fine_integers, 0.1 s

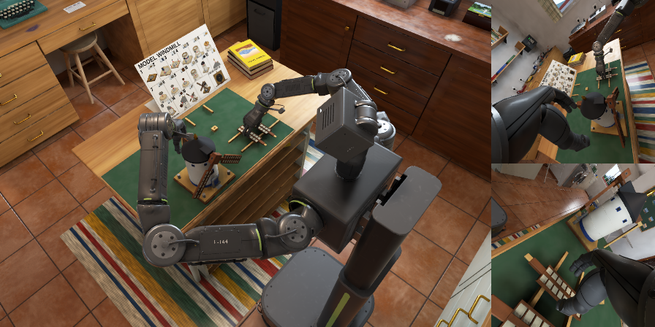R 593 -209 59, 20 0 -98, 1 100 0, 50, tips 13 8 104, 20 70 105, 5 71 105, -8 34 55, -18 33 50. L 502 200 409, 0 0 -100, -64 77 0, 50, tips 13 -8 105, 20 -70 106, 5 -71 105, -8 -34 55, -18 -33 50. Base. Camera -146 559 1226, 43 -42 -80, -73 -68 -3
59270,-20855,5919,82,29446,-39,5023,1280,773,10443,2005,7036,10476,539,7075,10535,-800,3412,5541,-1753,3304,5004,50200,19978,40854,10733,-29499,-15,4982,1285,-814,10480,1956,-7038,10571,535,-7074,10516,-802,-3371,5516,-1812,-3303,4962,0,0,0

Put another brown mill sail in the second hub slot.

59273,-20830,4838,17,29494,-22,4868,1279,926,10443,2005,6836,10525,540,6919,10534,-801,3411,5543,-1734,3306,5014,50213,19964,40850,10732,-29494,0,4981,1323,-857,10491,1935,-7094,10560,532,-7079,10512,-809,-3374,5493,-1797,-3303,4960,7,-5,-1
